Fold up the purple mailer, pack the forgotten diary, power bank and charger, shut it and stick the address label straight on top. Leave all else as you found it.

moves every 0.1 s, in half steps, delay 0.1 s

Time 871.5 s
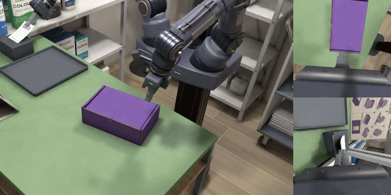C539 R370687607448558437463418455000e465625678 L514677467481598508541500591000e580589510

R545430463
R566462440501496498500
R575486431503494499500
R579498429503494499500
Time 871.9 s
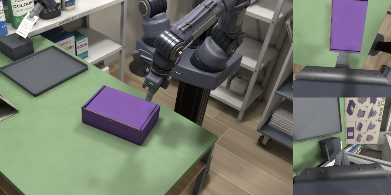C539 R381675598450559437463419453000e471611674 L514677467481598508541500591000e580589510

R580504427501494498500
R580504427501494498500
R580502427501494498500
R580502427503494499500
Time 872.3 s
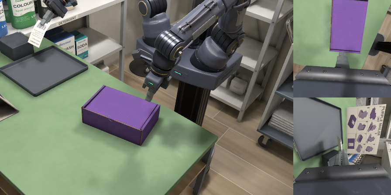C539 R395676584453560436464420451000e474602668 L514677467481598508541500591000e580589510

R579502429503492499500
R580502427501492498500
R579502429501494498500
R575502431503494499500
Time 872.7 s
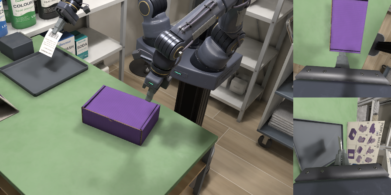C539 R412677568457562434466421448000e475594658 L514677467481598508541500591000e580589510

R575502431503494499500
R571502436501496498500
R569502439501496498500e505478439
R565500442503494499500e504484446
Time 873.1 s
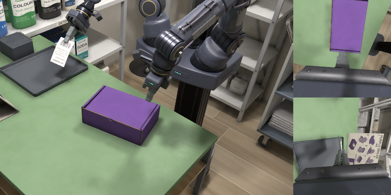C539 R427678553460563434467423446000e476587643 L514677467481598508541500591000e580589510

R566500440503494499500
R571502436500494500500
R575504431501494498500
R576502429503494499500
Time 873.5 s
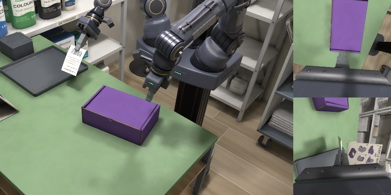C539 R443679538463564433469424444000e477584631 L514677467481598508541500591000e580589510

R580500427503494499500
R581502428501494498500e487506434
R580502427500494500500e484512432
R580502427497494501500e487516427
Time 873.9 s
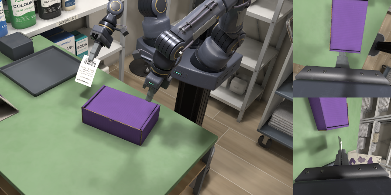C539 R460679522466566433470425441000e475584618 L514677467481598508541500591000e580589510

R578502426491496504500e485522422
R578498426482498508500e481534413
R576496425476498512500e484542403
R573494426474498511500e495546398
